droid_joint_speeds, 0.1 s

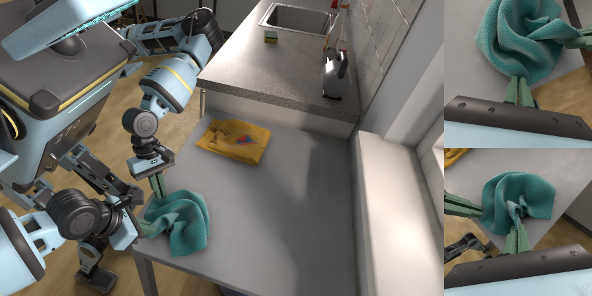R joints 111 74 -87 139 -108 50 15, 431 -194 839, 37 49 -79, 80 -59 0, 3. L joints 144 2 -113 118 -105 57 87, 397 -76 819, 30 -22 -93, -58 -82 0, 6. Torso joints 315. Base. Camera 662 -496 1437, -18 72 -67, 95 31 8

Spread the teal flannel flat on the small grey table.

[0.00, 0.00, 0.00, 0.00, 0.00, 0.00, 0.00, 1.00, 0.00, 0.00, 0.00, 0.00, 0.00, 0.00, 0.00, 0.94, 0.000, 0.000, 0.000, 0.00]
